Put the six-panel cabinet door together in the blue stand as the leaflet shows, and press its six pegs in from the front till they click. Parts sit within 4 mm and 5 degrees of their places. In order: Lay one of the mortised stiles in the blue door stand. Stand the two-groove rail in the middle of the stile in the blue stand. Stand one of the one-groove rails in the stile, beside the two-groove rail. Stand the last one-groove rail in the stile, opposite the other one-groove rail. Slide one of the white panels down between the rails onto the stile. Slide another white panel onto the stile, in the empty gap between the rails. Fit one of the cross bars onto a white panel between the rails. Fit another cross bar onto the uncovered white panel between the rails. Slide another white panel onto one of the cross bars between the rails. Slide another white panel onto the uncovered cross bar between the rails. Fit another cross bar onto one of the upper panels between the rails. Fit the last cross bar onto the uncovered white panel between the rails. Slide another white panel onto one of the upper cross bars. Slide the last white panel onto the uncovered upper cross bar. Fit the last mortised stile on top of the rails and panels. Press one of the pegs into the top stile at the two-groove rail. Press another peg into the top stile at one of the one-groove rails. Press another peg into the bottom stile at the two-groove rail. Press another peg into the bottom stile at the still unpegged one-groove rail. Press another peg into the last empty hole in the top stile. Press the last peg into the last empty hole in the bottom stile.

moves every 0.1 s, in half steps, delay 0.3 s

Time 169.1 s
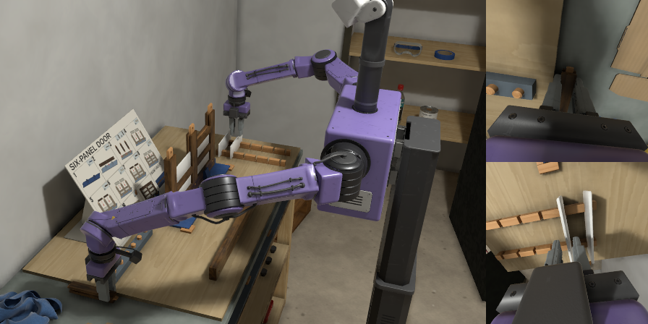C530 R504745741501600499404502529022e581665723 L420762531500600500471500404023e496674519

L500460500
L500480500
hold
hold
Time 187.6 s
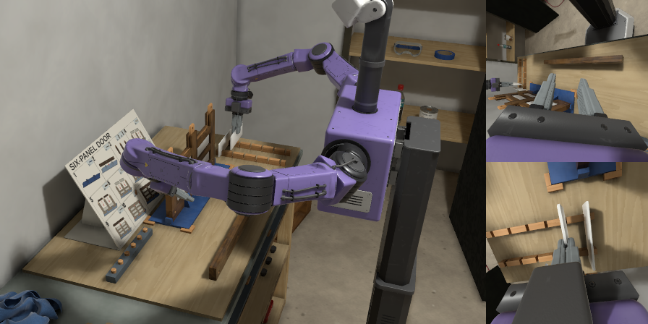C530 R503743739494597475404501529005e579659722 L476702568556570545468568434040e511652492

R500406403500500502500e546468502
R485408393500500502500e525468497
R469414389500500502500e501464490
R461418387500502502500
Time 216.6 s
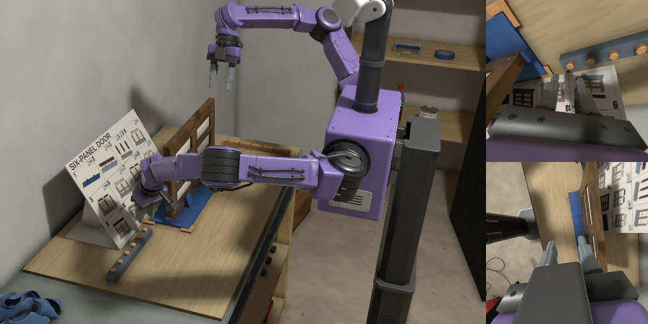C530 R492662655488594467405499530040e573624703 L435748599476593528427501432030e496658525

R569454478
R540474489
hold
hold
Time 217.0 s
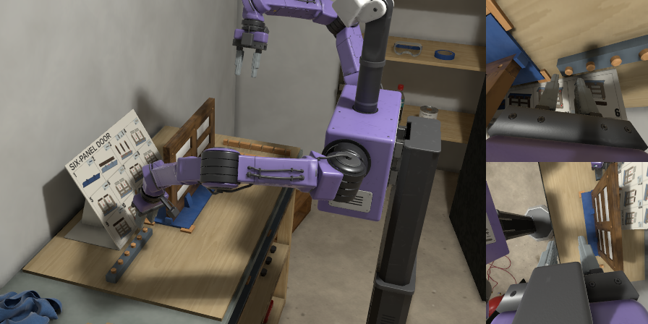C530 R511649649488594468405499530040e587619705 L435751599474593528427500432030e495660527

hold
hold
L500514500
L498526500
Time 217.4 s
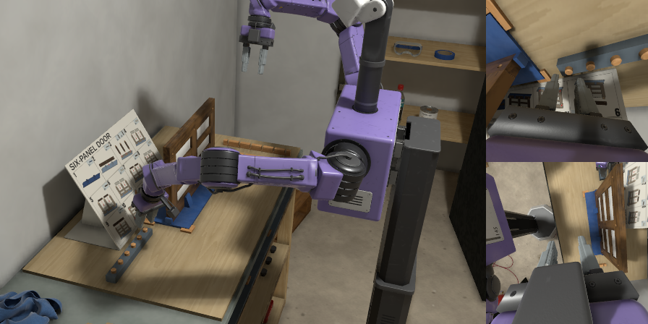C530 R514647648489594467404500530040e591618705 L435752599474593528427500432030e495660527

L498534500e497524506
L498530498e498520504
L500518500e498516502
hold
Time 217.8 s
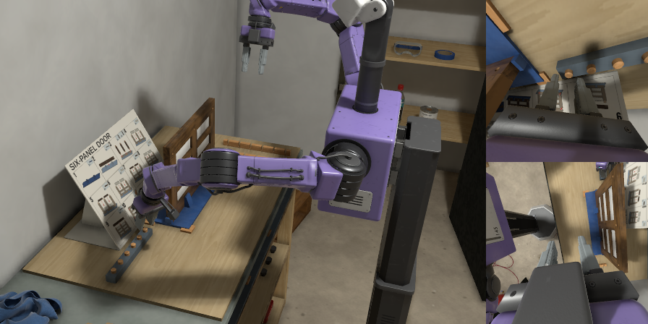C530 R514647648490594467404500530040e590618705 L434754599474593528427500432030e495661527

L500500500
L500500498500498500470
hold
L500500500
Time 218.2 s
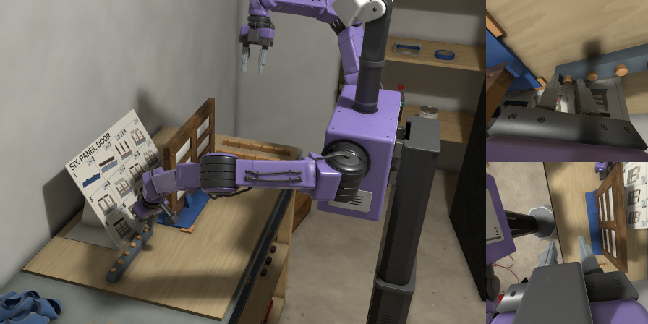C530 R514647648490594467404500530040e590618704 L434757599474593528427500432030e495664528

hold
L500496500
L500480500
L500462500
L500452500
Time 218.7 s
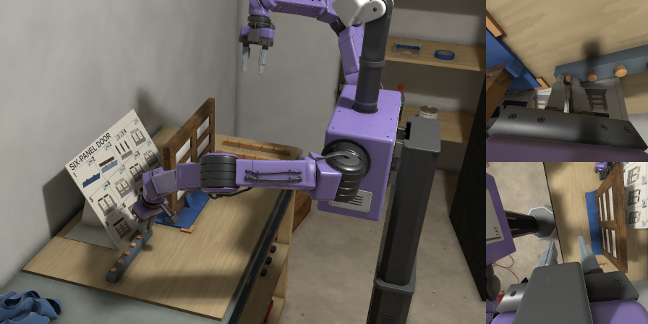C530 R514647648490594467404500530040e590618705 L434758599474593527427500431014e495664528

L502458500
L502472500
hold
L500498500
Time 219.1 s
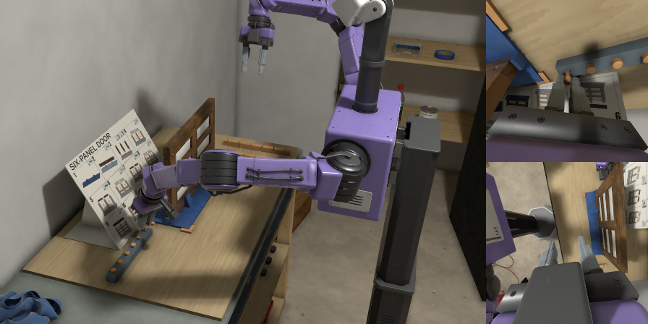C530 R514647648490594467404500530040e590618705 L434752599474593527428500431014e495661527

hold
hold
L506472499498504502500
L514442498496508503500
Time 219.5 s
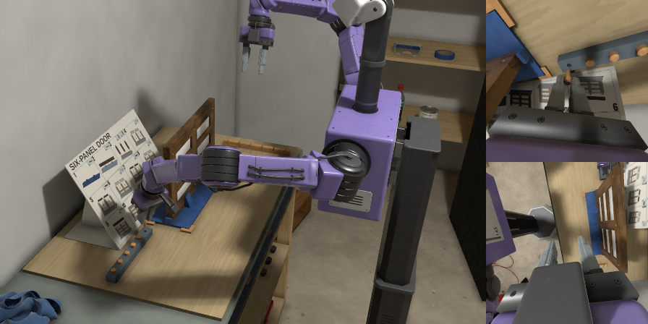C530 R514647648490594467404500530040e590618705 L434749599474593527428500431014e495659526

L530406500487522508500e515446474
L546388500478538513500
L560378505469552520500
L566378508463562524500
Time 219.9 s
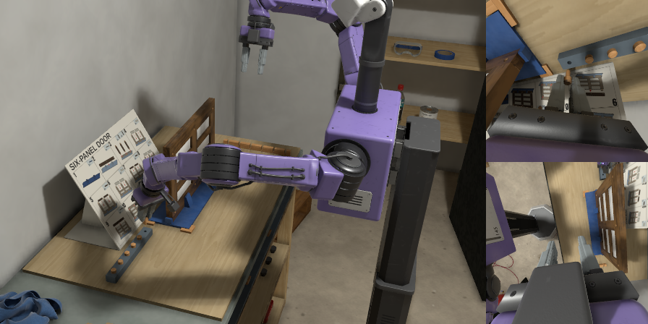C530 R514647648490594467404500530040e590618705 L435745599474593527426499433014e496656525

L572382517458568529500e533424496
L576386523458572533500e534428502
Re496504503 L580392534455572539500e537430513
L583398542455574543500e538430523
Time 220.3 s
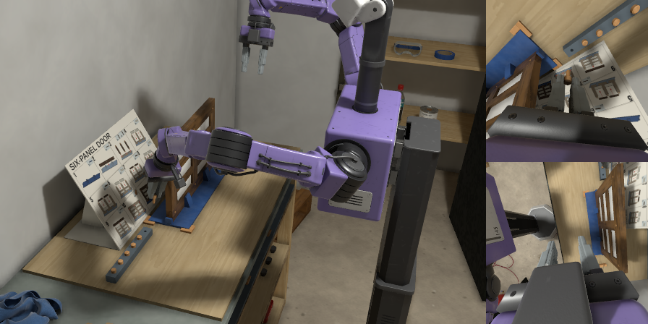C530 R514647648490594467404500530040e590618705 L445724599469593520412480458014e501642521

L586406555456572547500e538434535
L587412565458572549500e541436543
L590424575459568551500e541440557
L590436586461566552500e540448569
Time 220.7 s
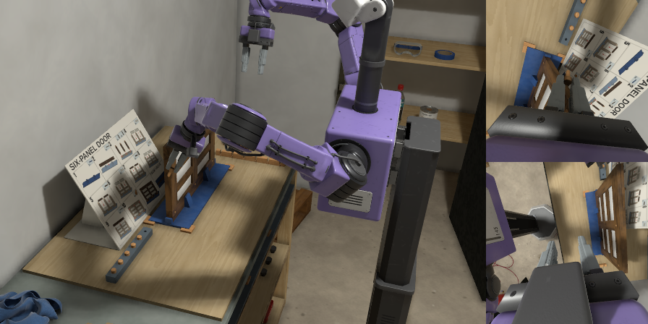C530 R514647648490594467404500529040e590618705 L459704605455589512412454508014e507629522

L589454597465560552500e538456585
L584470607471556553500e539468597
L575496616476554551500e535484613
L560518620478550552500e527504622
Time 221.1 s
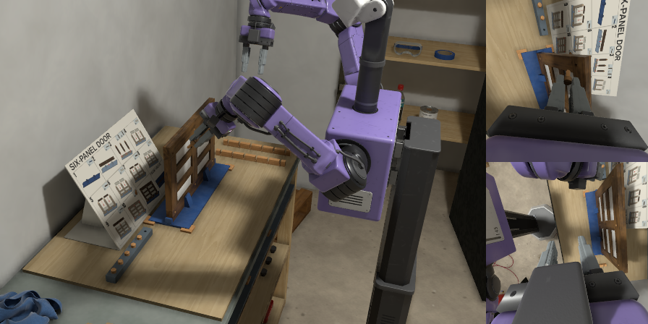C530 R514647648490594467404500529040e590619705 L475689618435574515443439555014e515618532

L536546619480546550500e517526627
L509566612484544548500e506548620
L470576595489536539500e490562596
L441572573494528530500e480566568
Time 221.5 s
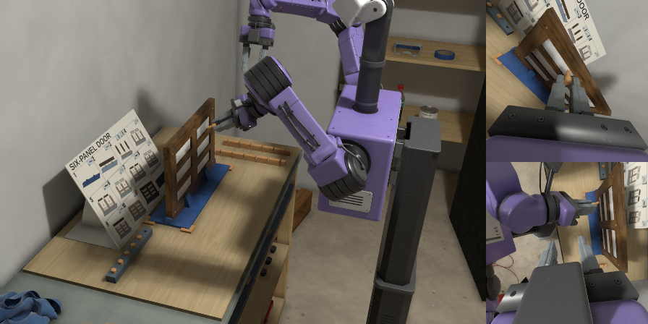C530 R514647648490594467404500530040e590618705 L488687638420554528487440579014e521615552

L430552546498516518500e475554537
L439530525e480536516
L461510509
L482502502500500500500
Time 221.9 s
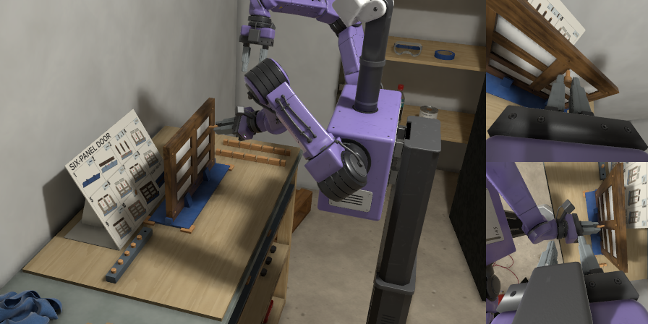C530 R514647648490594467404500530040e590618705 L486699657417535542521449583014e521624571

hold
L498500500500500500500
hold
hold
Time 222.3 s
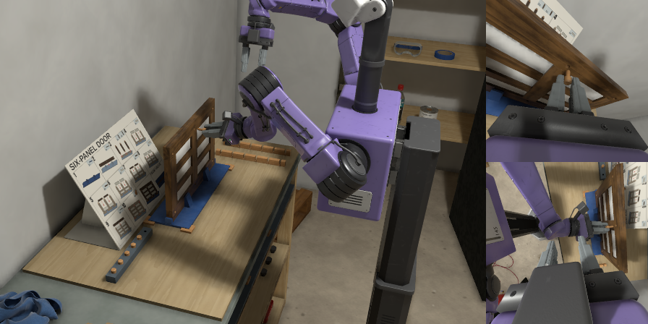C530 R514647648490594467404500530040e590618705 L478703660417532545526450583014e518629573

hold
hold
L492500499
L484500502500498502500
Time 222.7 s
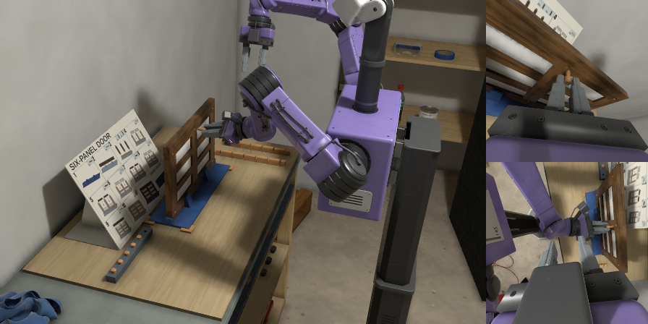C530 R514647648490594467404500530040e590618705 L477703660417532545526450583014e518629573

L477500503
L481500506
L485500504
L488500503
L488500503
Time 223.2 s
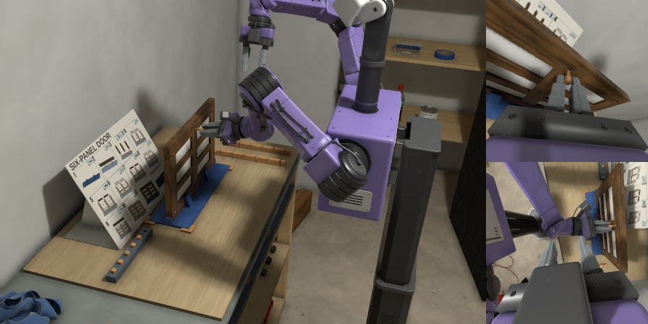C530 R514647648490594467404500530040e590618705 L475703661416532545525450583014e518630573

L488500503
L485500504500500498500
L485500504
L483500504498500496500
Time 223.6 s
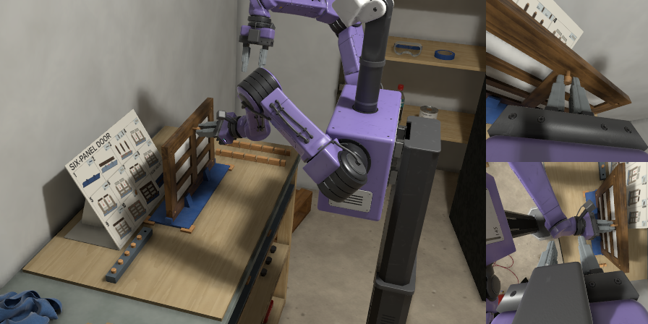C530 R514647648490594467404500530040e590618705 L473703662416532545526450583014e517630573

L479498506498500496500
L475498507499500494500
L473500507
L479500506
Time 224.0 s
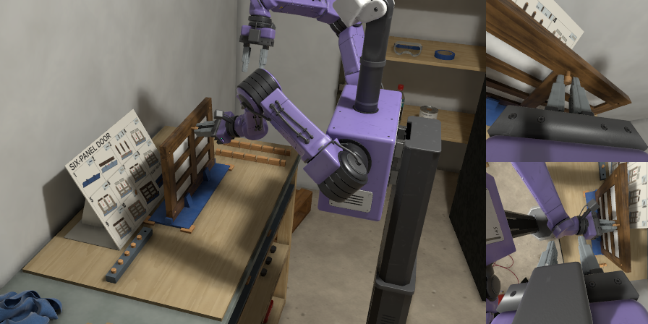C530 R515647648489594467404500530040e590618705 L471703662417533545525450583014e517631573

L479500506e490510497
L475500507500500498500
L475500507
L477500507
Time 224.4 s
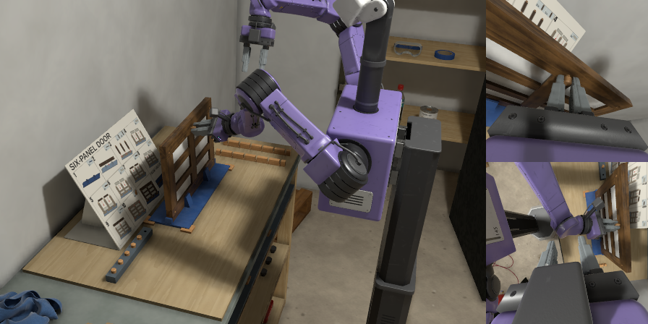C530 R515647647489594467404500530040e590618705 L469703663418536545524450583014e516631572

L483502504
L494502501500498502500
L504502498500500504500
L508502497502500504500
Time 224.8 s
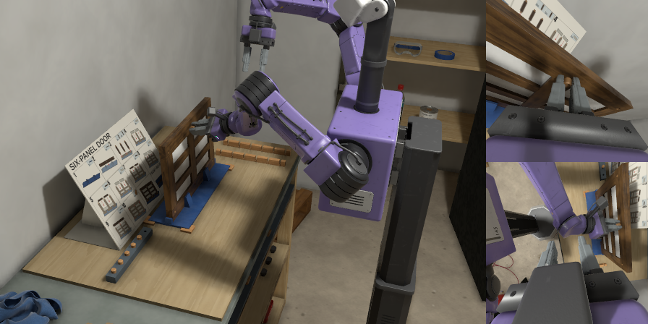C530 R515646647489594467404499530040e590618705 L467702663419537545523450583014e515632572

L513502495503500506500
L517502494503500506500
L519500494501500506500
L513500495
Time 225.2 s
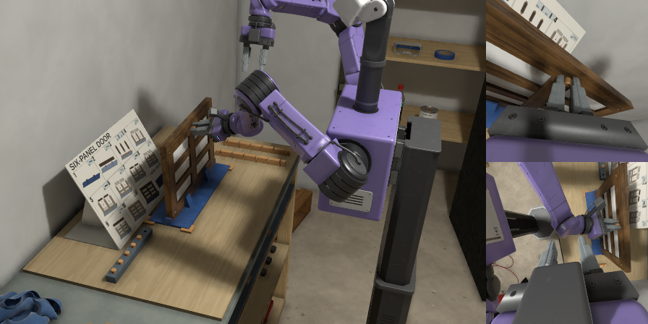C530 R514647648490594467404500530040e590618705 L468702663418535545524450583014e516631572

hold
hold
hold
hold
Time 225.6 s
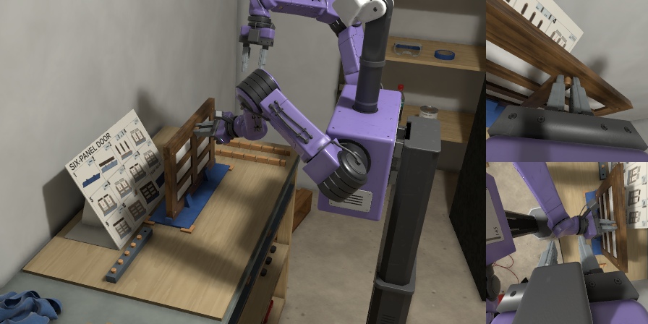C530 R514647648490594467404500530040e590618705 L471703662417532545526450583014e517631573

L500500500502498502500
L496500502502496504500
L494500501501496506500e493514505
L494498501501496506500e488516499
L490498503500498502500e481520492
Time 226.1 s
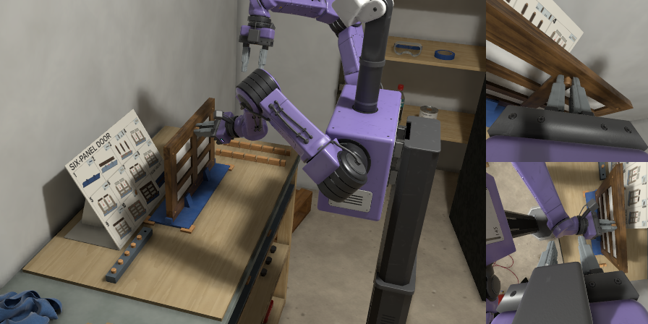C530 R514647648490594467404500530040e590618705 L471703662416531545526450583014e517631573

L485498504500500498500e481516488
L481498504499500494500e483512488
L483500504
L483500504498500496500
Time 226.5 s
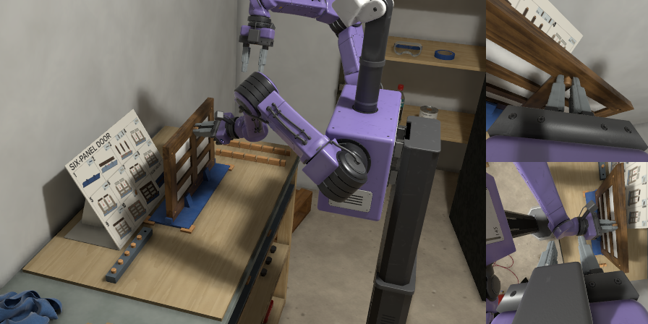C530 R514647648490594467404500530040e590619705 L470703662414529543525450583014e515634574

L479500506
L475500507
L473500507
L473502507
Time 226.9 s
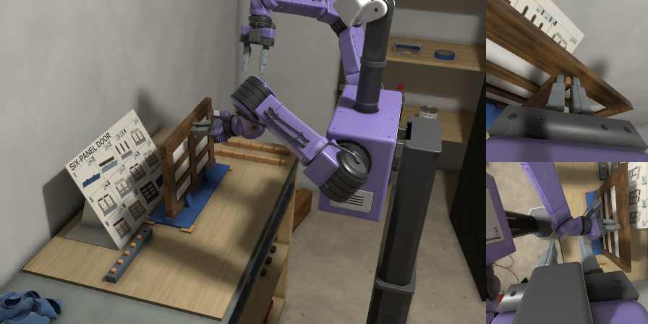C530 R515646647489594467404499530040e590618705 L468702663416532543524450583014e513635572

L473502509
L475502507
hold
L494504501
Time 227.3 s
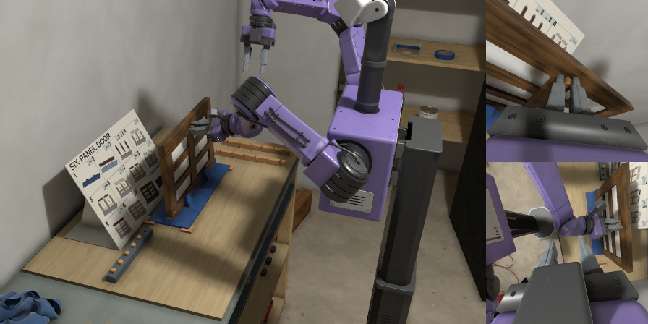C530 R515646647489594467404499530040e590619705 L466702663416533543524450583014e513636572

L504504497
L511504495502500504500
L508502497
L511502495501500506500
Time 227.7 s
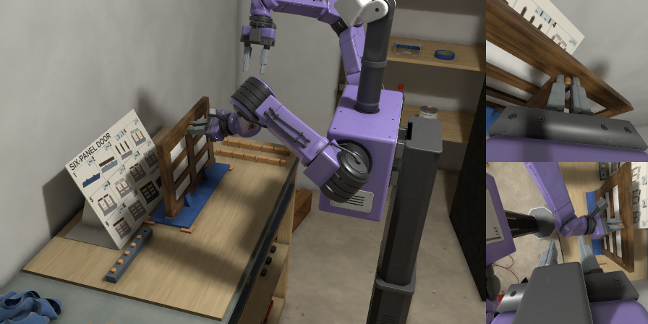C530 R515646647489594467404499530040e590619705 L466702664416532543524450583014e513636572

L515502494501500506500
L515500496
hold
hold
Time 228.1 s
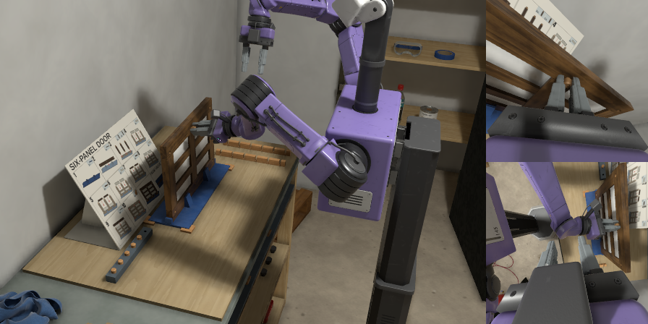C530 R514647648490594467404500530040e590619705 L468703663415530543525450583014e514635572

L498500500
hold
hold
hold
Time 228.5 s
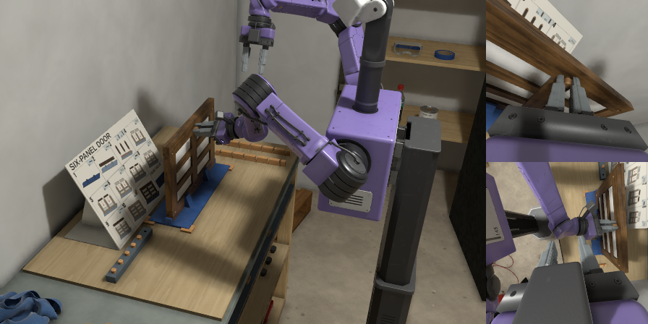C530 R514647648490594467404500530040e590619705 L470703662414528543526450583014e514634573

L496500500
L492500503500500498500
L485500504498500496500
L483500504499500494500e491506493
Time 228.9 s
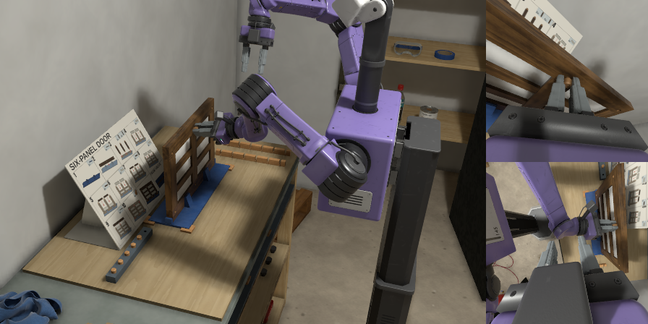C530 R514647648490594467404500530040e590619705 L470703662414528543526450583014e514634573

L485500504
L483500504498500496500
L479500506
L477500507500500498500
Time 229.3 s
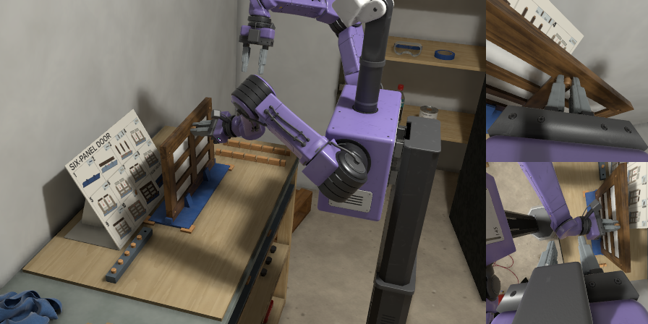C530 R514647648490594467404500530040e590618705 L468702663415531543524450583014e514635573

L475500507
L473500509500500500500
L471502509
L471502509
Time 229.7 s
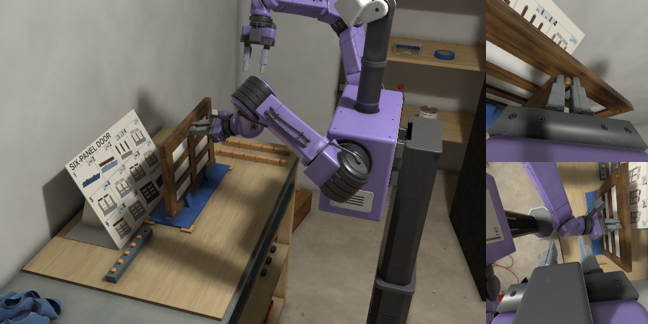C530 R515646647489594467404499530040e590618705 L467702663416533543523450583014e513635572

L471504509
L471504509
L473504507500500500500
L479506506
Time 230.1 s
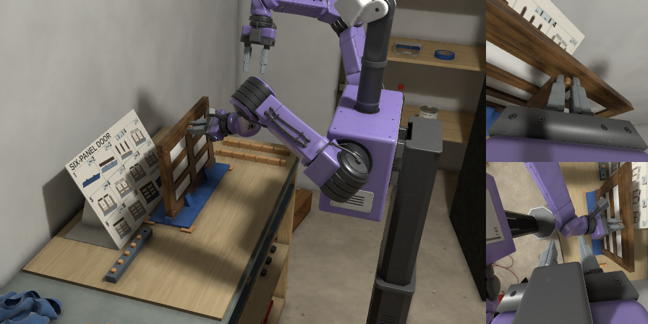C530 R515646647489594467404499530040e590618705 L465702664416533543523450583014e513636572

L492506501
L502506498
L506506497500500502500
L506504497
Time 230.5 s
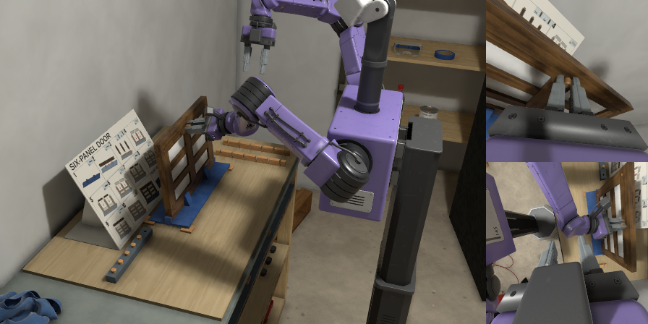C530 R515646647489594467404499530040e590618705 L464702664416533543523450583014e513636572

L506502497502500504500e498502498
L504502498501500506500
L506502497503500506500
L511500495503500506500
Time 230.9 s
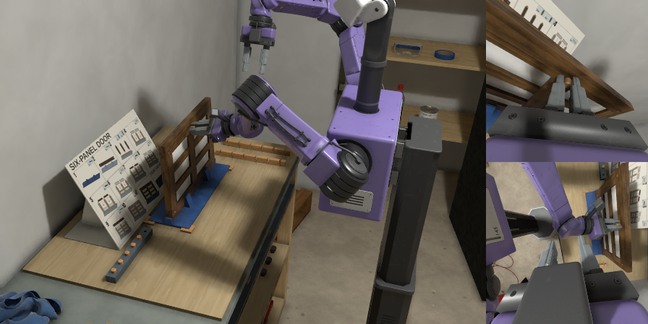C530 R515646648489594467404499530040e590619705 L467702663416532543523450583014e513635572

hold
L506500499
hold
hold
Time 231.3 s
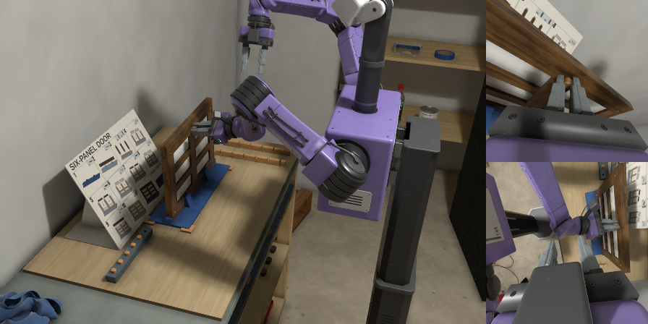C530 R514647648490594467404500530040e590619705 L469703663415528544526450583014e513635572

hold
L500500498500500500512
hold
hold
L500500500
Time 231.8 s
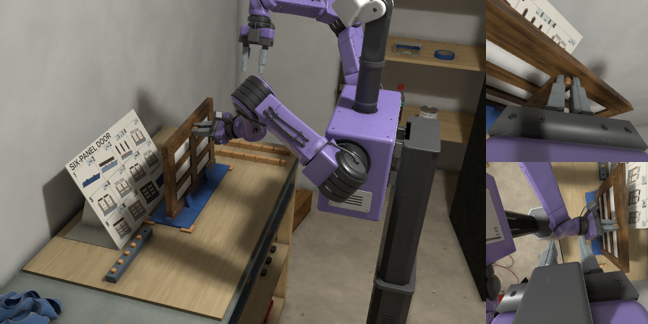C530 R514647648490594467404500530040e590619705 L469703663414528544526450583014e514635573

L510504499
L527510497
L533510496500500500474
L522506499
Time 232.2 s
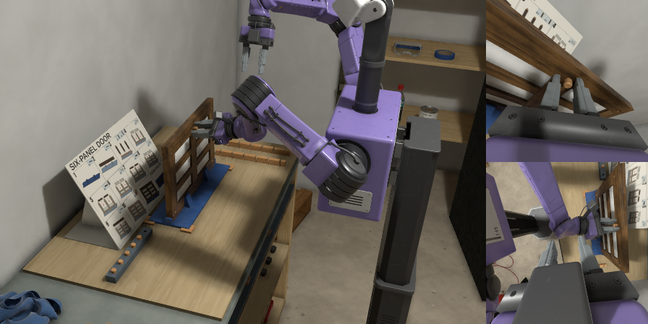C530 R514647648490594467404500530040e590619705 L469703662414528543525450583026e514635573

hold
hold
L496502502
L492502503
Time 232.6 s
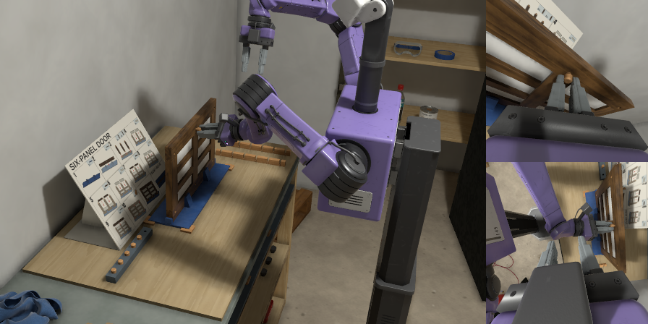C530 R514647648490594467404500530040e590619705 L474704662414528543525450583014e515635574

L489502505
L487502505
L485502504
L483502504
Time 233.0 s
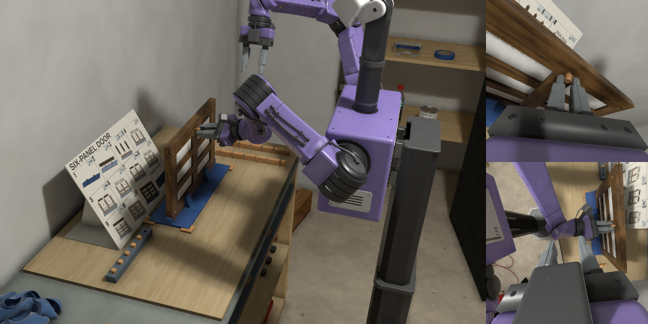C530 R514647648490594467404500530040e590619705 L473704662414528543525450583014e515635574

L483502506
L483504506
L483504506
L479504506
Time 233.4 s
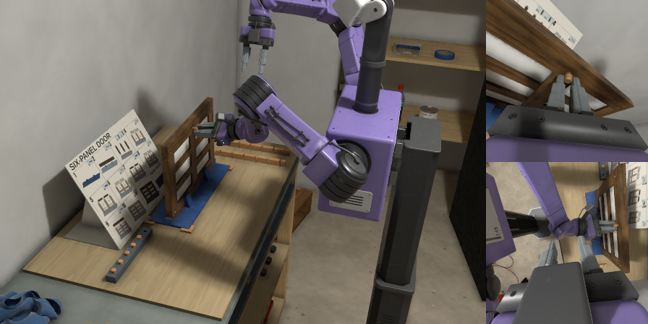C530 R514647648490594467404500530040e590619705 L470704663414528544526450582014e514636574

L479504506e492508497
L479504506
hold
hold
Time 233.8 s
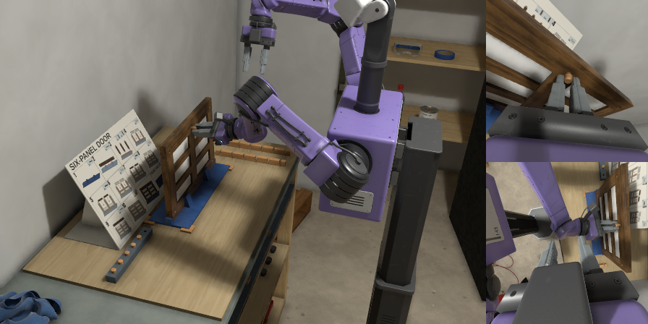C530 R515646647489594467404499530040e590619705 L469704663414528544526450582014e514636574

hold
L498502500
L506502497
L506502497
L504502497498500500510
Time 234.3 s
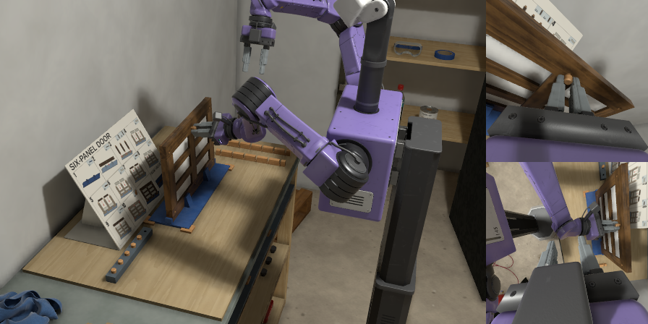C530 R515646647489594467404499530040e590619705 L469704664414528544526450582014e513637574

hold
hold
hold
L502500500
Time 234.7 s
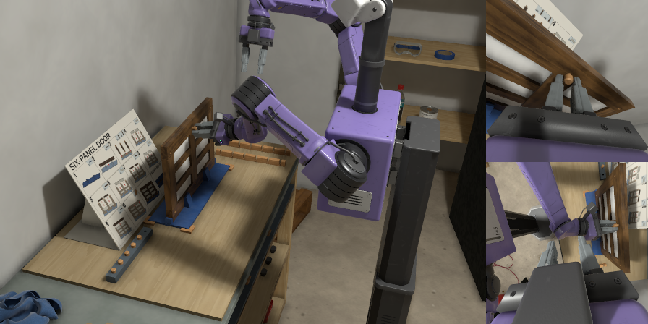C530 R514647648490594467404500530040e590619705 L470704663414528543526450583024e514636574

L511500495
L523500493
L531500490
L531500492
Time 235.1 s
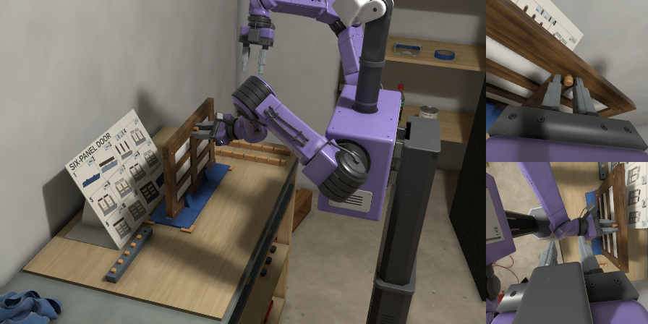C530 R514647648490594467404500530040e590619705 L470704663414528543525450583024e514636574

L521500494
Le497502496
hold
hold
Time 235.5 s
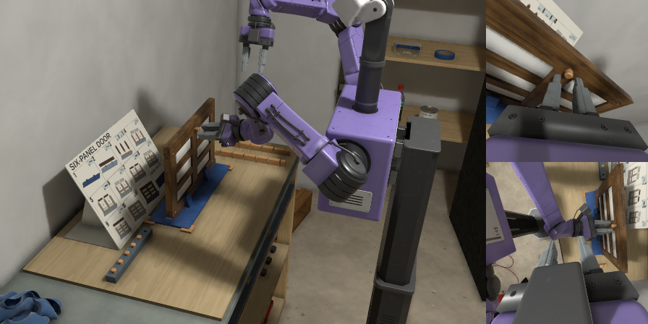C530 R514647648490594467404500530040e590619705 L475704662414528543526450583024e515634574

hold
L500500500500500500476
hold
hold
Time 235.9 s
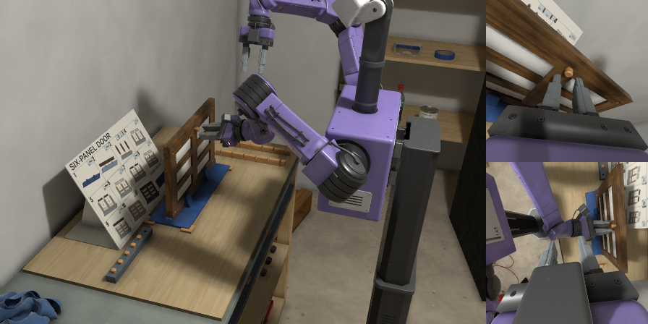C530 R514647648490594467404500530040e590619705 L475704661414528543526450583024e515635574

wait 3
L500498500
L494498501
L488498503
L481500504
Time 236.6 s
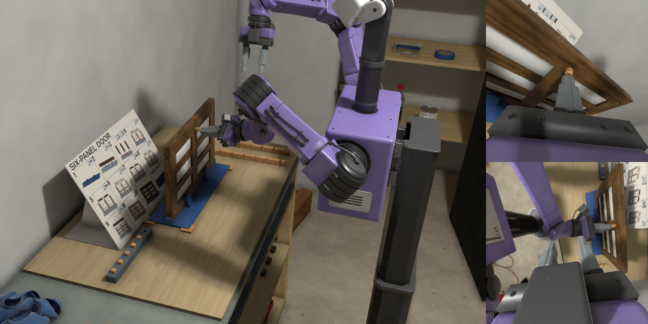C530 R514647648490594467404500530040e590619705 L475704662414528543526450583000e515635574

L481500506
L481500506
L483500506
L481498506
